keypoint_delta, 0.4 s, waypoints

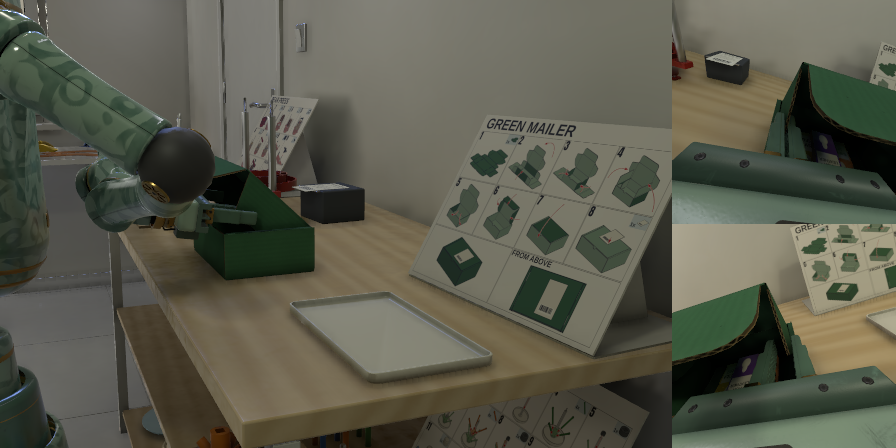R -147 229 1222, 92 17 36, 36 5 -93, 22. L -227 226 1414, 90 17 40, 41 -4 -91, 2. Base. Camera 332, 0 19 98, 100 0 0

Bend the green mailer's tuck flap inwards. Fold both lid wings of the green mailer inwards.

R491490436469507539484506547 L501501501497505503501505495 B500500500
